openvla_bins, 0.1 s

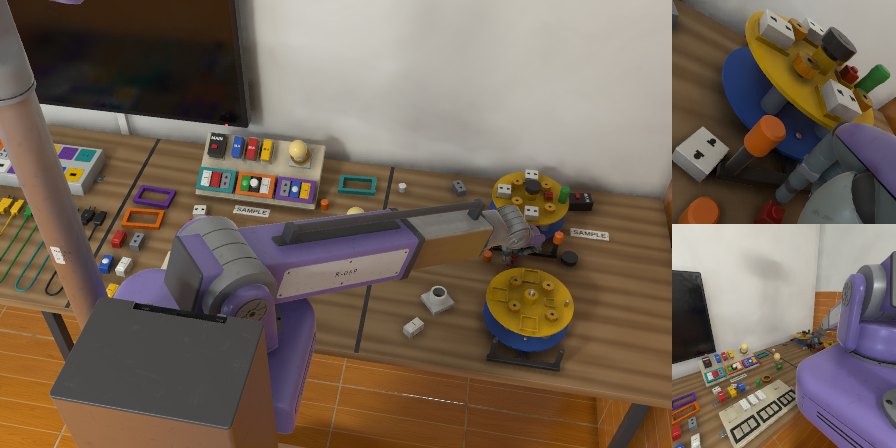R 410 72 1714, 0 69 72, 63 -56 54, 11, tips 15 26 122, 15 69 123, 6 37 87, -8 31 79, -18 32 70. Base. Camera 1312, 0 -69 -72

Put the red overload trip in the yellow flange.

129 128 128 128 128 128 28 128 130 128 128 127 128 128 128 128 128 128 128 128 128 128 128 128 128
